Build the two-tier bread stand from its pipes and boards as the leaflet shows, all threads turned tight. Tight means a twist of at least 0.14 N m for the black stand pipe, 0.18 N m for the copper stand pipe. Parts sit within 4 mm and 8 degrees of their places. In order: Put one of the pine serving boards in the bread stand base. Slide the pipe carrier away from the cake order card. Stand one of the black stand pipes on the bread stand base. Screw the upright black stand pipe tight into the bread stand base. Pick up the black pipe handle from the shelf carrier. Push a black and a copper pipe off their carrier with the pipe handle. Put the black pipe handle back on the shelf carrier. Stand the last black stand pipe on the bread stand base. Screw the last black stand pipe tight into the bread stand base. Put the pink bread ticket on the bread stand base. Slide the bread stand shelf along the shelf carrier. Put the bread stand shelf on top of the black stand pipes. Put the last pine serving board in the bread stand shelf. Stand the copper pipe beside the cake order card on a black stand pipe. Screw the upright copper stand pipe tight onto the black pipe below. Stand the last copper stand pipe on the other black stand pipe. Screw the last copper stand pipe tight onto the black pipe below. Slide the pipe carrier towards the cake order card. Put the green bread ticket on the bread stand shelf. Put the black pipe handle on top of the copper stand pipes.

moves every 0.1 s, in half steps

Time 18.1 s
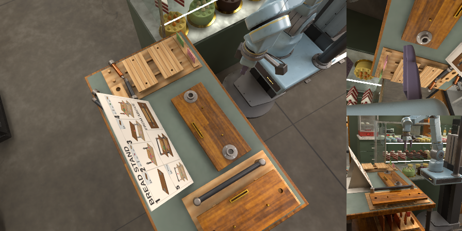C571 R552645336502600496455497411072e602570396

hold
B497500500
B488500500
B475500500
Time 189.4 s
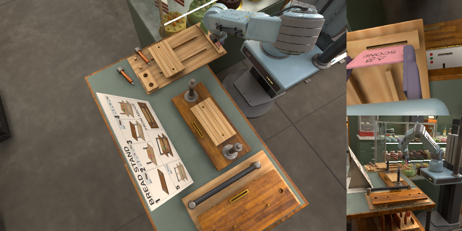C571 R549699408529594517552500414069e576609344

R500496500
R498482496498498501500
R495466489496492502500
R487446466487470501500
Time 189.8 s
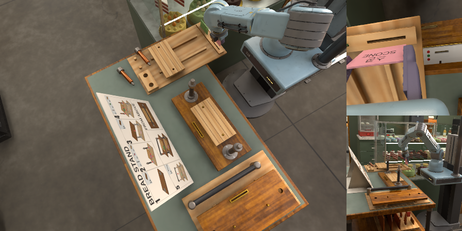C571 R548694406527595517557498418069e579606344

R479432444480450500500e570444514
R476426432478440501500
R471424425477436504500
R472424427477434504500
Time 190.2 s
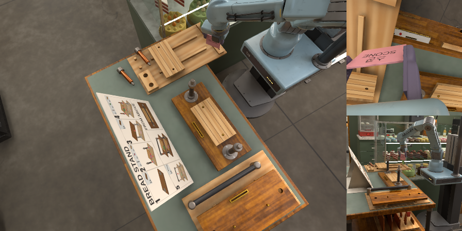C571 R542677391519598512587489453069e595594349

R472424427480434505500
R472424427481434506500
R472428427484434507500
R471440430485436507500
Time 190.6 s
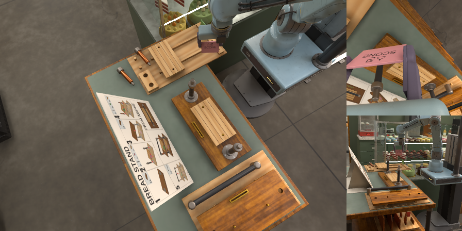C571 R536661375510599506599490503069e606583359

R471450425486434508500
R470464428487434510500
R471478425490434511500
R471496425492432512500
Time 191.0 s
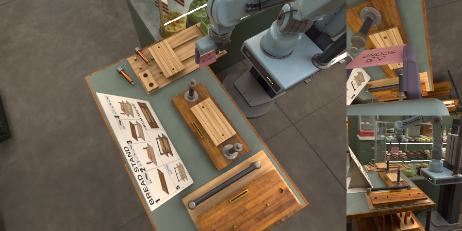C571 R530654359501600500586499552069e608580364

R472512427492434512500
R471528430493436514500
R470542428496434515500
R470556428498434516500
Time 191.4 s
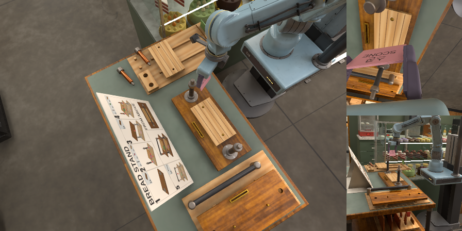C571 R524660343491599494549509586069e605583361

R469570426498434516500
R470578428499434518500
R471580430502434519500
R470580428505434520500
